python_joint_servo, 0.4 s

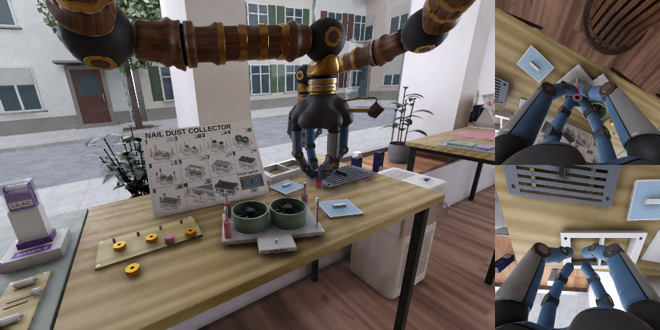R joints 53 73 -93 63 75 -80 -35, 779 -516 134, 0 0 -100, 68 73 0, 30, tips 0 -25 179, 25 0 178, 0 25 178, -25 0 179. L joints 1 70 -98 112 68 -90 91, 388 -193 180, 0 0 -100, -94 35 0, 13, tips 0 17 178, 17 1 179, 0 -16 178, -16 0 179. Torso joints 480. Base. Camera 8 219 378, 83 -47 -31, -51 -86 -6
right.servo_j([0.927, 1.268, -1.615, 1.105, 1.315, -1.394, -0.610])
right.gripper.move(0.030)
right.move_thumb(0.000, -0.025, 0.179)
right.move_index(0.025, 0.000, 0.178)
right.move_middle(0.000, 0.025, 0.178)
right.move_ring(-0.025, 0.000, 0.179)
left.servo_j([0.019, 1.224, -1.715, 1.946, 1.187, -1.567, 1.595])
left.gripper.move(0.013)
left.move_thumb(0.000, 0.017, 0.178)
left.move_index(0.017, 0.001, 0.179)
left.move_middle(0.000, -0.016, 0.178)
left.move_ring(-0.016, 0.000, 0.179)
torso.move(0.480)
base.move(0.000, 0.000, 0.000)

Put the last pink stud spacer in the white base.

right.gripper.move(0.031)
right.move_middle(0.000, 0.025, 0.179)
right.move_ring(-0.025, 0.000, 0.178)
left.servo_j([0.025, 1.196, -1.737, 1.918, 1.163, -1.545, 1.571])
left.gripper.move(0.000)
left.move_thumb(0.000, 0.007, 0.173)
left.move_index(0.001, 0.000, 0.170)
left.move_middle(-0.001, -0.003, 0.171)
left.move_ring(-0.001, 0.001, 0.170)
